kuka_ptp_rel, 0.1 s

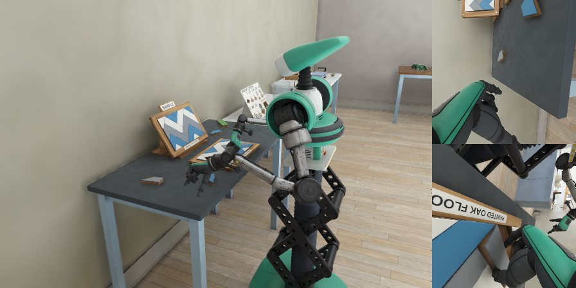R joints 24 40 -29 98 84 -74 -128, 468 -129 36, 58 36 -73, -69 70 -21, 28, tips 15 17 124, 15 75 126, 7 45 63, -10 43 56, -22 42 51. L joints -27 18 35 137 33 -64 -53, 360 436 112, 33 55 -76, -86 51 0, 72, tips 15 12 123, 15 -105 124, 6 -43 74, -10 -40 66, -22 -39 60. Torso joints 325. Base. Camera -317 1500 773, 44 -83 -35, -89 -46 -3

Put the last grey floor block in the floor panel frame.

R: GRIP(14.7)
R: SET_thumb({thumb_x -0.2, thumb_y -9.0, thumb_z 1.0})
R: SET_index({index_x 0.8, index_y 8.2, index_z 1.1})
L: GRIP(71.5)
